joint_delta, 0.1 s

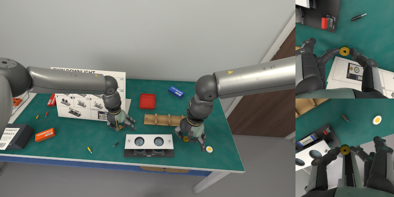R joints 105 36 -124 122 -62 -3 -77, 425 -173 936, 0 0 -100, -36 -93 0, 22, tips 0 -20 145, 23 78 145, 0 20 147, -23 78 145. L joints 90 24 -122 87 -58 2 74, 538 155 844, -1 0 -100, -17 99 0, 22, tips 0 20 145, 23 -79 144, 0 -19 146, -23 -86 142. Torso joints 805. Base. Head 0 48. Camera 135 0 1529, 67 0 -75, 0 -100 0

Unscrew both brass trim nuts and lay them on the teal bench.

R475516506493493482655485t500510496i500500500m500485495r500500500 L480493491483519488495485t500489496i500500500m500516494r500497497 T501 B500500500 E500500
